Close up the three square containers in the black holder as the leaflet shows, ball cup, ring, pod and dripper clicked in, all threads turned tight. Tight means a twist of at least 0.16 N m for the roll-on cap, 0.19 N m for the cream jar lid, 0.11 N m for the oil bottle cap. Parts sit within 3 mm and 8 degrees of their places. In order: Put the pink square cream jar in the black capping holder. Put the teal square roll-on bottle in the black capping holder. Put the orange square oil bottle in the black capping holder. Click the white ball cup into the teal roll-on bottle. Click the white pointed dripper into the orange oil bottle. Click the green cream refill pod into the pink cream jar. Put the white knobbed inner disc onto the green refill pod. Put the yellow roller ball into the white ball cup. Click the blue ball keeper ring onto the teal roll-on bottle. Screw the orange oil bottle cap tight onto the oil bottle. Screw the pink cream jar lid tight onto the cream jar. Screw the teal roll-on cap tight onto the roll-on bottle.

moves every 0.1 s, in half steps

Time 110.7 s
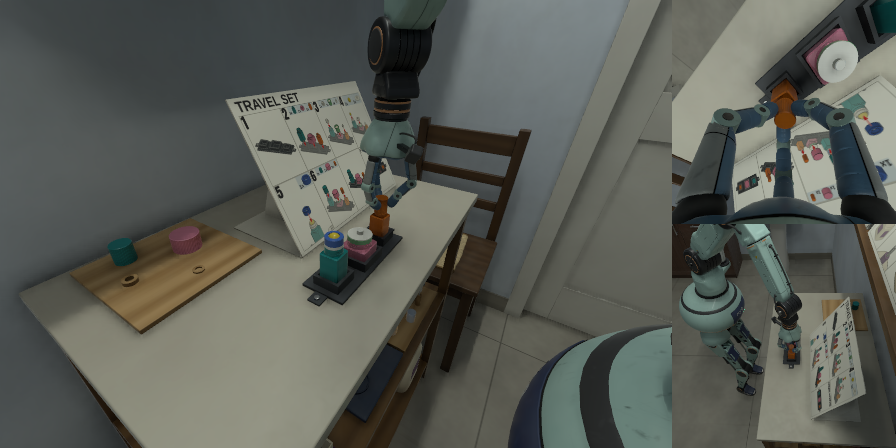C531 R522565378500600500405500532019t500484646i516508646m484508646e538431330

R502504501500604500500i482493491
R500504500500606500500
R500504500500604500500
R500504500499602502500
R500504500499604502500
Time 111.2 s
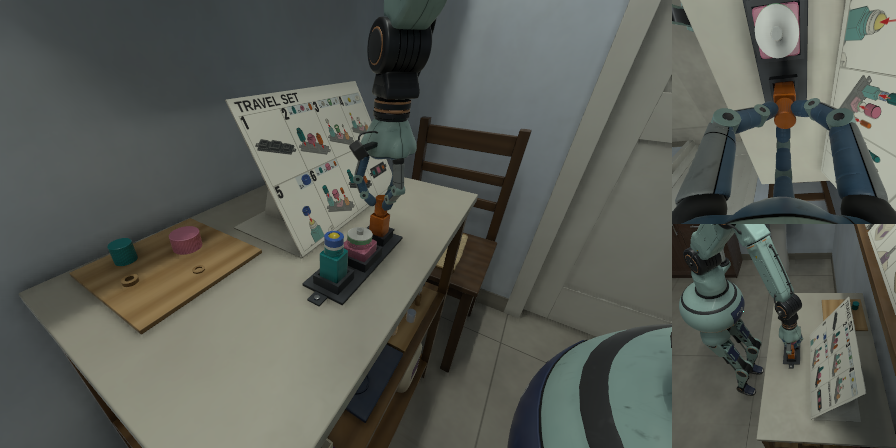C531 R522565378500600500474500597019t500484646i516509646m484508646e538431330

R500504500500602500500
R500504500500604500500
R500504500500604500500
R500504500500602500500
R500504500500604500500
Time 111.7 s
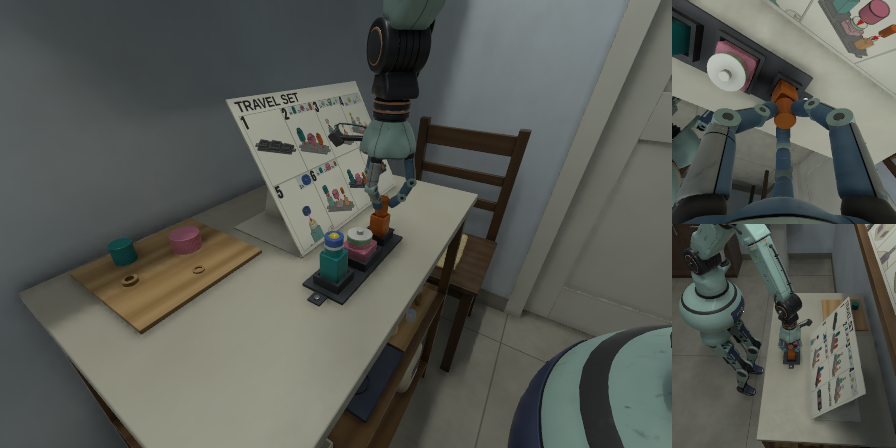C531 R522565378500600500564500577019t500484646i516509646m484508646e538431330

R500504500500606500500
R500504500502604501500
R500504500502604501500
R500504500499602502500
R499504502499602502500
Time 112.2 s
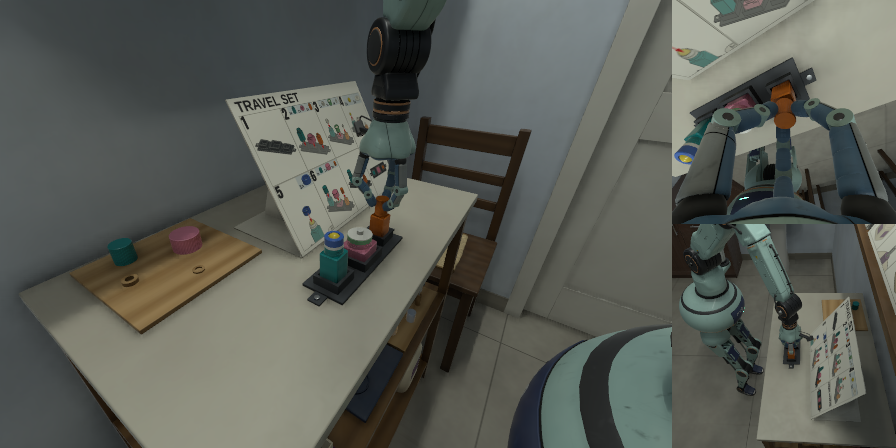C531 R522565378500600500600500500019t500484646i516509646m484508646e538431330

R499504502500602500500m515491492
R500504500500602500500
R500504500500602500500
R502504501500598500500
R500504500500562500500
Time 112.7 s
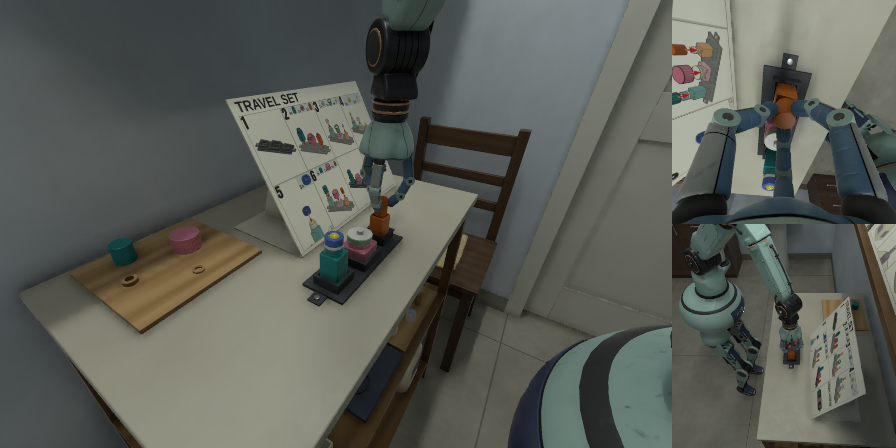C531 R522565378500600500554500416019t500484646i516509646m484509646e538431330

R500504500500524500500
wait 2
Rt500509496i486494493m512493494
Rt500503499i495498498m504498498
Rt500499500i501501500m499500500
Rt500497500i503502500m497501500
Rt500495500i504502500m496502500
